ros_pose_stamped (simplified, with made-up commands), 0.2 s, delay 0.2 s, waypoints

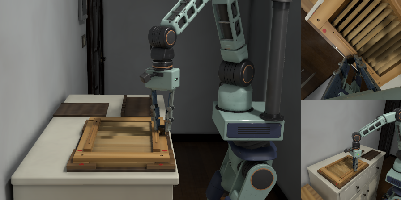R 330 323 64, -2 -1 -100, 89 -46 -1, 27. Base. Camera 389 1626 480, -1 -97 -25, -100 1 1
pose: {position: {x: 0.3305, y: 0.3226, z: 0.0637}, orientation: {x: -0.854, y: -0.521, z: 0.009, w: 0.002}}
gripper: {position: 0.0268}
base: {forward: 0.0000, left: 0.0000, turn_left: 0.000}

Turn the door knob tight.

pose: {position: {x: 0.3304, y: 0.3221, z: 0.0640}, orientation: {x: -0.950, y: -0.311, z: 0.007, w: 0.000}}
gripper: {position: 0.0158}
base: {forward: -0.0001, left: 0.0001, turn_left: 0.000}
